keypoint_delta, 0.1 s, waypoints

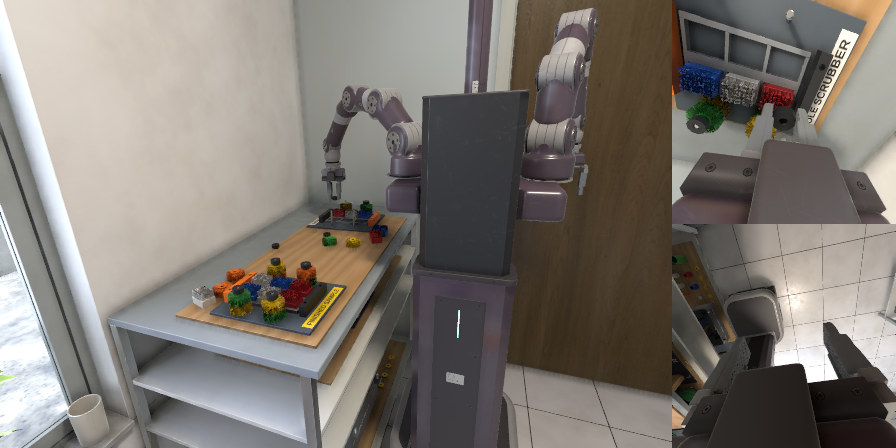R 737 303 1156, 0 100 0, 93 0 -38, 94. L -25 374 1523, 0 100 -1, -96 0 28, 28. Base. Camera 494, -2 31 95, 100 5 0

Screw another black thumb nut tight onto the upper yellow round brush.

R500500500500500500500500500 L527502533527501491475501513 B500500500
